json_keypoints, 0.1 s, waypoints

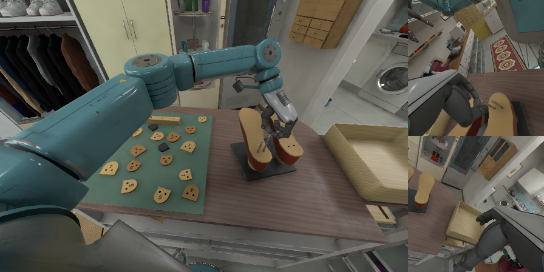R 420 -379 403, 0 0 -100, 100 0 0, 96, tips 15 -12 123, 21 106 124, 4 106 125. L 519 -4 192, 0 0 -100, 36 93 0, 0, tips 17 -39 107, 19 -52 108, 6 -44 74. Base. Head 27 45. Camera 132 37 511, 64 32 -70, 45 -89 0
{"right": {"points": [419.8, -379.1, 523.0, 361.6, -378.9, 403.1, 477.6, -379.1, 403.0], "thumb": [15.0, -12.0, 123.1], "index": [21.2, 105.6, 124.3], "middle": [4.0, 106.3, 125.3]}, "left": {"points": [519.0, -4.6, 312.2, 523.1, 4.9, 192.2, 515.9, -13.8, 192.1], "thumb": [17.4, -38.8, 106.6], "index": [19.1, -51.7, 107.8], "middle": [6.4, -43.6, 74.1]}, "base": [0.0, 0.0, 0.000], "head": [0.463, 0.778]}

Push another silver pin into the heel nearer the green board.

{"right": {"points": [420.0, -380.0, 523.0, 361.9, -379.9, 403.1, 477.9, -380.1, 403.0]}, "left": {"points": [519.0, -4.6, 304.2, 523.1, 4.9, 184.2, 515.9, -13.8, 184.1], "thumb": [17.4, -42.0, 106.5], "index": [19.6, -49.8, 107.3], "middle": [6.3, -43.7, 74.3]}, "base": [0.1, -0.3, 0.000], "head": [0.461, 0.777]}
